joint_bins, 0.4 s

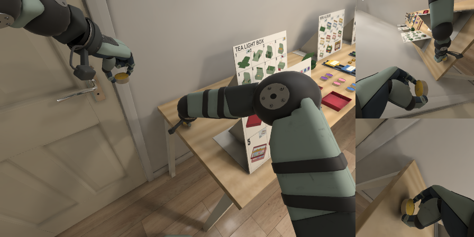R joints 124 -4 39 87 41 7 -26, 607 -43 19, 16 -31 -94, 93 36 3, 20, tips 13 16 104, 13 61 105, 5 37 60, -8 34 53. L joints 162 33 55 100 53 -28 -67, 496 152 315, 27 21 -94, -70 71 -4, 20, tips 13 -16 104, 13 -61 106, 5 -37 56, -8 -35 50. Torso joints 591. Base. Head 0 46. Camera 135 1 525, 69 0 -72, 0 -100 0

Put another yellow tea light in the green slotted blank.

151 132 135 128 134 105 123 16 128 128 128 128 128 128 128 128 126 128 128 127 128 128 128 128 128 128 128 16 128 128 128 128 128 128 128 128 128 128 128 128 128 128 128 128 128 128
